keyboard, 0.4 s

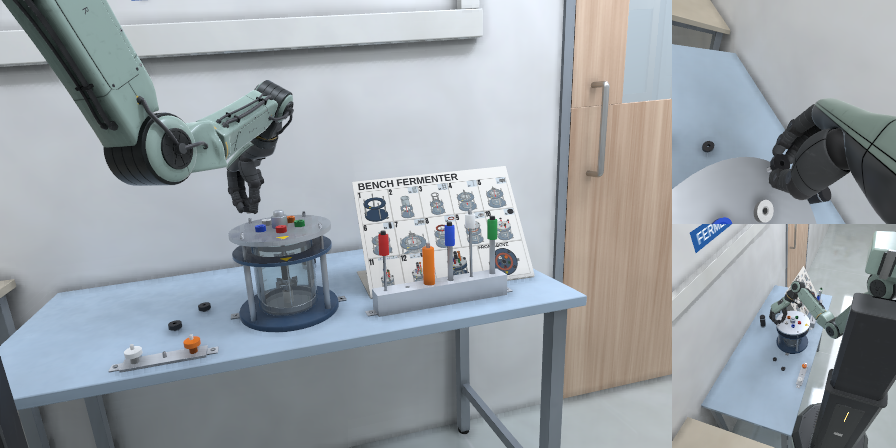R -227 194 1021, 0 100 0, -66 0 75, 18, tips 19 36 149, 31 73 150, 8 74 150, -13 52 68. Base. Camera 439, -2 24 97, 100 8 0

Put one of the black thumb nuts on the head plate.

> a1 f9 w1 x15
